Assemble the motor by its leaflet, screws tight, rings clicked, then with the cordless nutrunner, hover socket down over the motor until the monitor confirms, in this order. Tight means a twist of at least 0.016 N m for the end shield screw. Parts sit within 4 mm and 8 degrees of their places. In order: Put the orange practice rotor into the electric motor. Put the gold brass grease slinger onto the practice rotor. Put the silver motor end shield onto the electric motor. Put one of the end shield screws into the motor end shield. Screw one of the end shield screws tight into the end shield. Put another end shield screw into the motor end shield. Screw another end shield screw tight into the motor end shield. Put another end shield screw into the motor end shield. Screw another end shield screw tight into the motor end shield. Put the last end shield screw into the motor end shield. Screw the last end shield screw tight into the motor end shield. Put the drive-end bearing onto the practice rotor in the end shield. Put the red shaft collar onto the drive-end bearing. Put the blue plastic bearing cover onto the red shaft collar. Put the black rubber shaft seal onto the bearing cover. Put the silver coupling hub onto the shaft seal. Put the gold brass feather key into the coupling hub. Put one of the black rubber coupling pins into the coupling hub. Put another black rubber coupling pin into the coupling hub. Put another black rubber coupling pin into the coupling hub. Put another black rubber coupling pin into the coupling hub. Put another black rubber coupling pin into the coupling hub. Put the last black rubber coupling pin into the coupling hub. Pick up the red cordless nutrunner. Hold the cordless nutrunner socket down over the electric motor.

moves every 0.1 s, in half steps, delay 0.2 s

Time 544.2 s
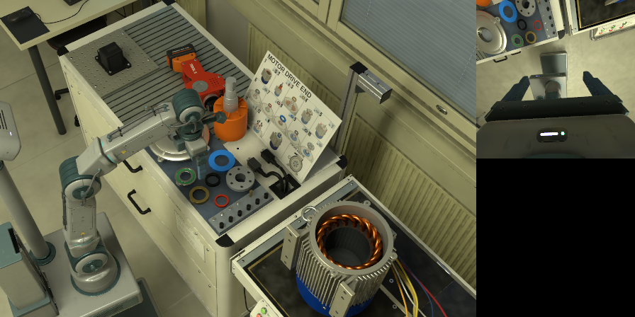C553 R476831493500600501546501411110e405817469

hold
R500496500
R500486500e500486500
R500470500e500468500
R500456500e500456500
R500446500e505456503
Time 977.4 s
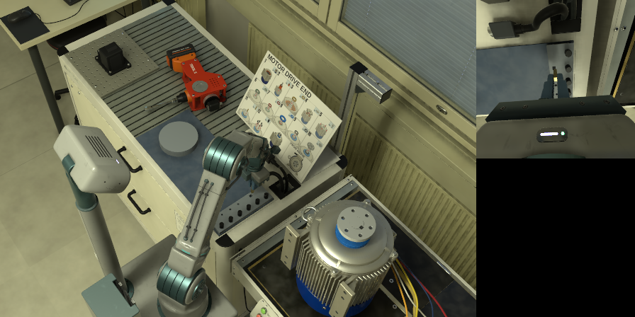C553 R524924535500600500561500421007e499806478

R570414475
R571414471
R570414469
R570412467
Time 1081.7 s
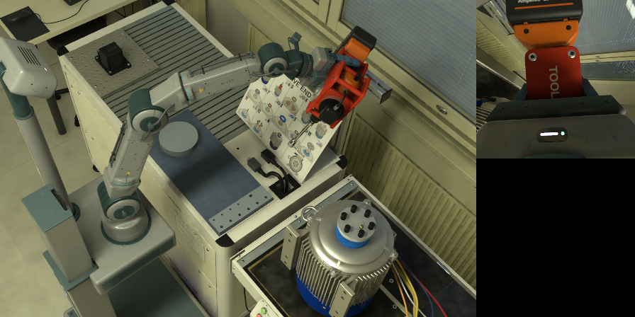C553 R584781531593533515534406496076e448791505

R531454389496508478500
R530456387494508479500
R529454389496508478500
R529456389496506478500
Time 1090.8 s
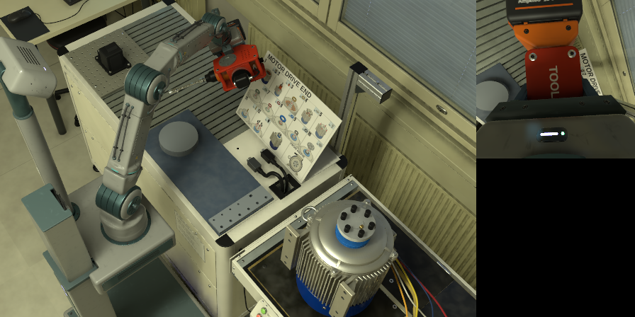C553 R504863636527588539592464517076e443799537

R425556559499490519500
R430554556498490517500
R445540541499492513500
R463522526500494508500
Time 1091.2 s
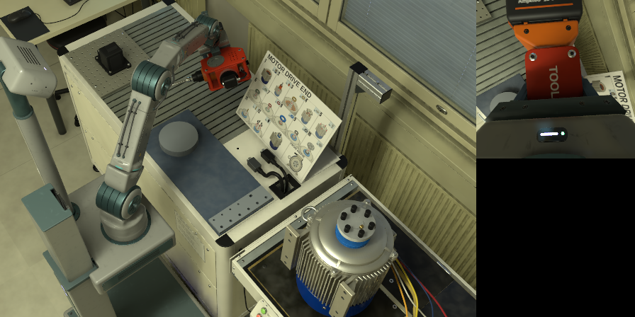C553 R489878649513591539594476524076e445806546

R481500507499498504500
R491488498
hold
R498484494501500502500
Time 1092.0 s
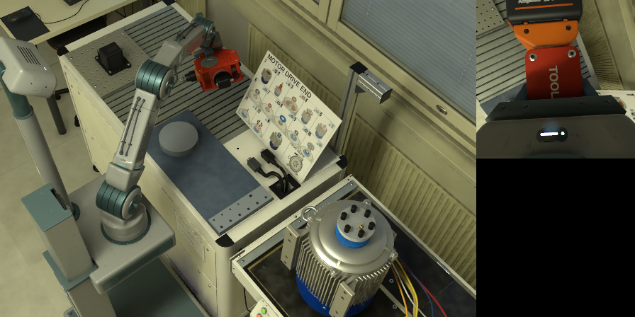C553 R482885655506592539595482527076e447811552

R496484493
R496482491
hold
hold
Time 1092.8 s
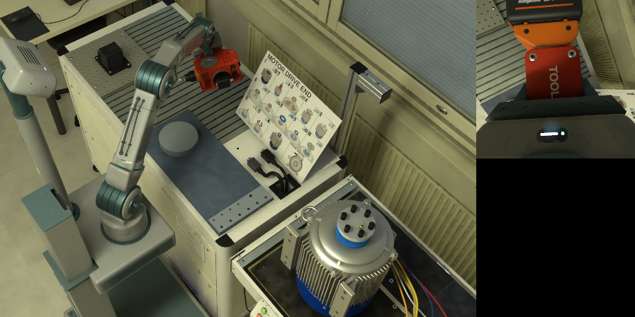C553 R482884655506592539595482527076e447810552

R458560552499492511500
R453564556497492513500
R457564555499494513500
R458564552499494513500
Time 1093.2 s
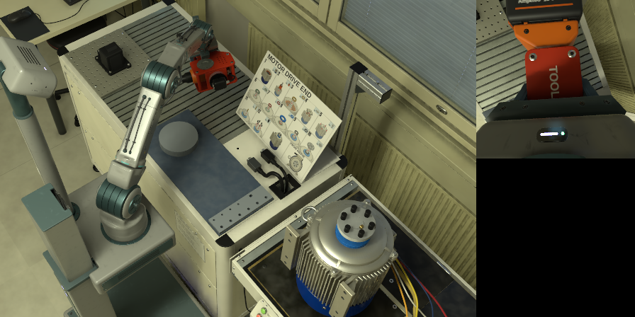C553 R475898665497592539594489532076e449819560

R461562548499494511500
R468562535499494511500
R476560527500496508500
R487556512
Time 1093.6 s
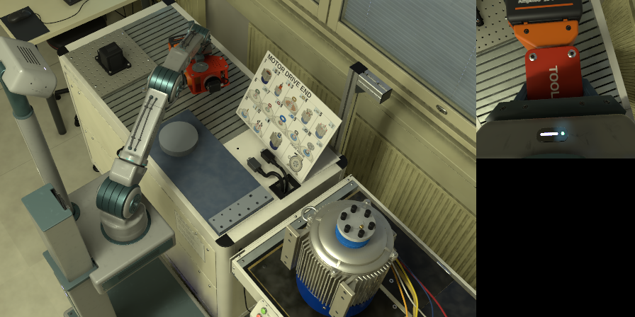C553 R466914677488592537593497537076e451836572

R493552504501500502500
R497550497
R498546492
R500532492
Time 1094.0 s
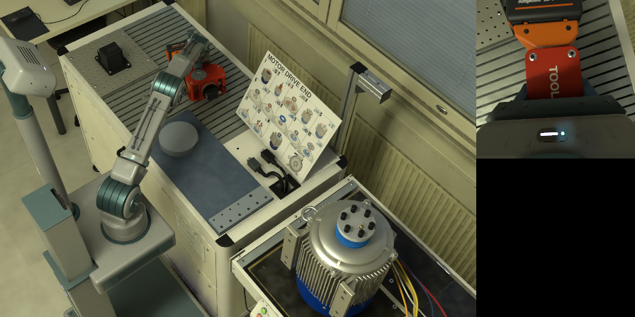C553 R463929681485591538592499538076e452848577

R500518492
R500508492
R500508492
R499502496
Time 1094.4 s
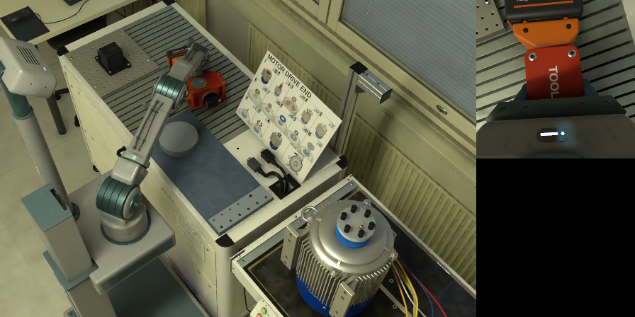C553 R464938681485591539593499538076e453852578

R498500494
R499498496
hold
R497496497
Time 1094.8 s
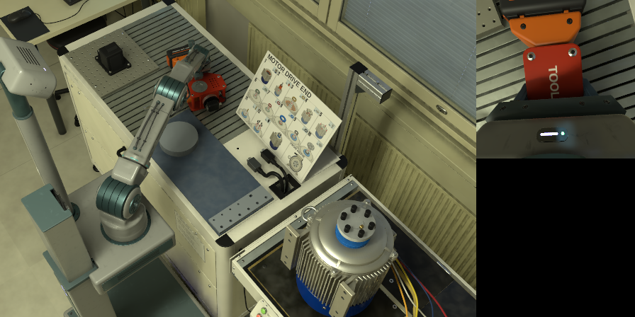C553 R464940680484591538592500538076e453854579

hold
hold
R501488498498500501500
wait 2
R499488496
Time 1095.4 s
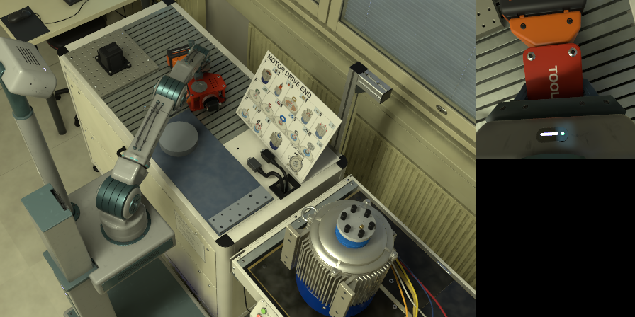C553 R464940681484591538593500538076e453854579

hold
R501486496
hold
hold
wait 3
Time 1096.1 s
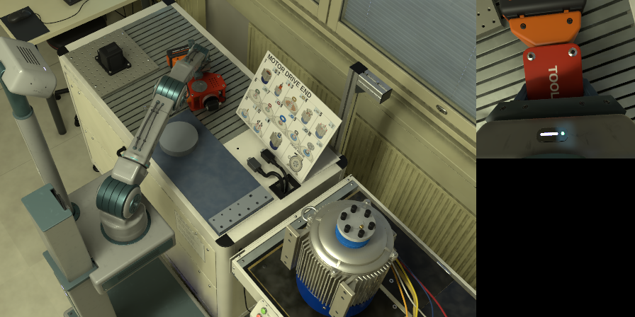C553 R464940681484591538593500538076e453854579

hold
hold
R499498496500500500529
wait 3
R499506498
R502492493
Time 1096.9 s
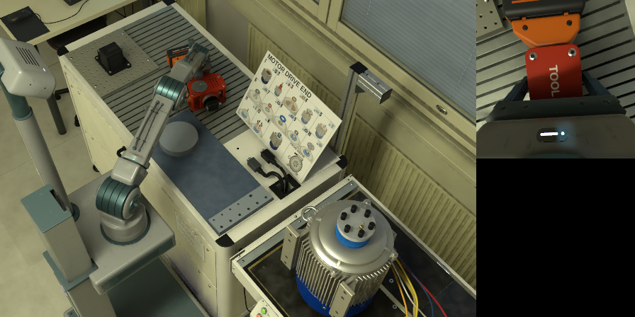C553 R464939681485591539593499538105e453854579

R502480485
R507460478499500498500
R509442473
R513428470
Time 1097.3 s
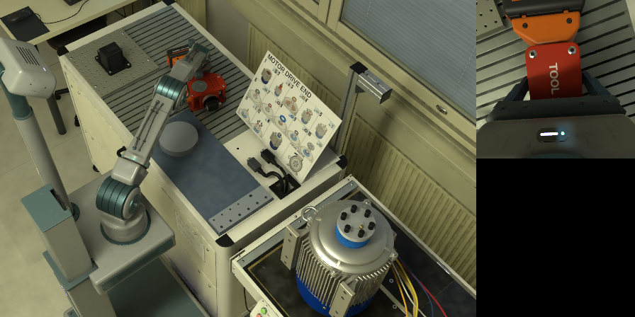C553 R464937679485591538593500538105e453852578

R513426470
R513426470
R513426470
R513426470
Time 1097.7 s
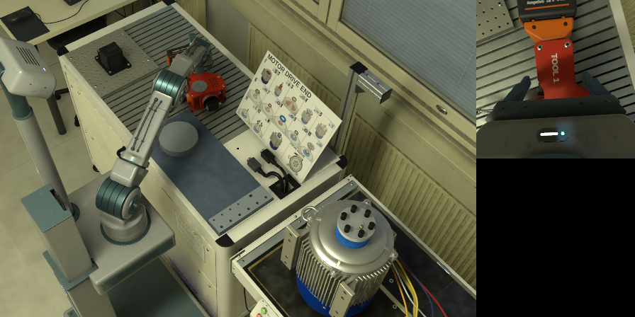C553 R466924673486591538593499538105e454839572

R513426470
R513426470
R513428470
R510440475
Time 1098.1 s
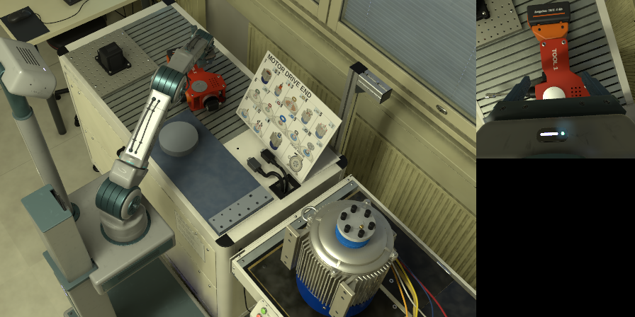C553 R469909667485591538593499538105e455828565

R508456483
R504476491
R501490498
hold
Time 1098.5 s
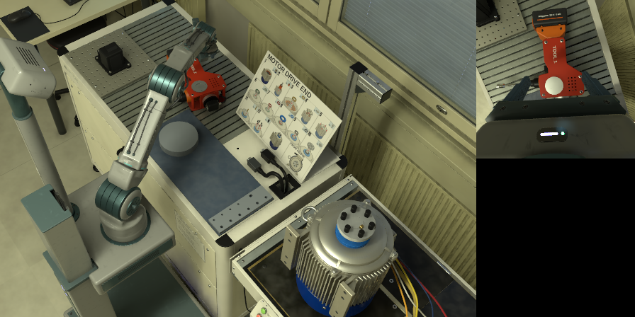C553 R471896662485591538593499538105e454821559

hold
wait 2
R502500499
R502502501
R502502501
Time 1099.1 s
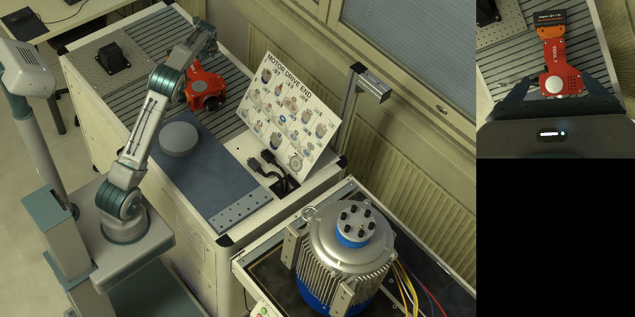C553 R471895662485591538593499538105e454820558

hold
hold
hold
hold
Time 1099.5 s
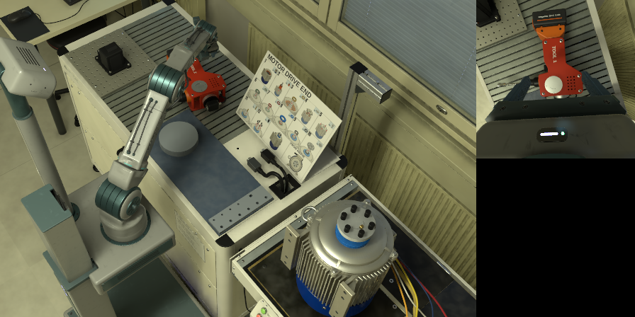C553 R471895662485591538592499538105e454821559

hold
hold
hold
hold
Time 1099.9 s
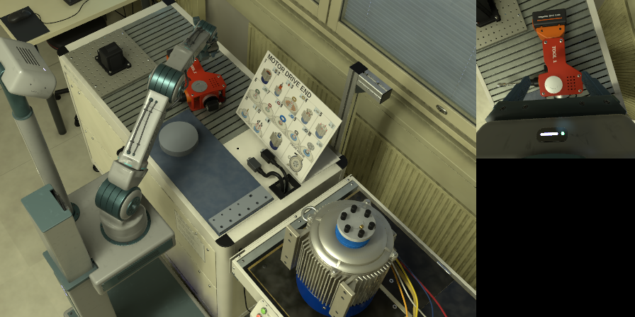C553 R471895662485591538593499538105e454821559

hold
hold
hold
hold
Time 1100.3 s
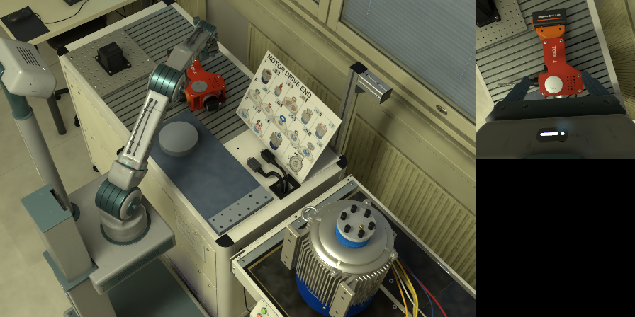C553 R471895662485591538593499538105e454821559

done
